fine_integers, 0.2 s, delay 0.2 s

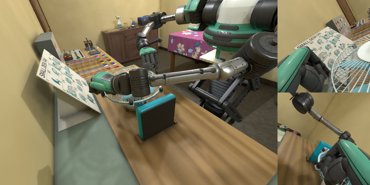R 433 -94 980, 11 56 -82, 29 77 56, 0, tips 21 44 80, 18 46 124, 6 43 74, -10 40 66, -22 39 60. L 702 -76 979, 20 -53 -82, -43 70 -56, 0, tips 21 -44 81, 17 -50 125, 6 -44 75, -10 -40 66, -22 -39 60. Base. Camera 762 363 1246, -36 -74 -57, -87 49 -9
43266,-9443,98017,4855,29441,9325,0,2133,4393,8044,1760,4611,12386,615,4317,7436,-952,3971,6639,-2222,3854,5966,70196,-7559,97938,-7535,28442,-9154,0,2050,-4367,8067,1730,-4974,12517,600,-4352,7455,-964,-4008,6582,-2221,-3883,5961,0,0,0

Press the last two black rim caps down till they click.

43431,-9556,96505,4872,29496,9275,0,2138,4464,8061,1750,4698,12388,621,4277,7474,-950,3972,6631,-2220,3854,5958,70480,-7421,95925,-7560,28495,-9067,0,2046,-4379,8072,1720,-4649,12441,601,-4398,7407,-962,-4010,6573,-2220,-3884,5953,4,5,1
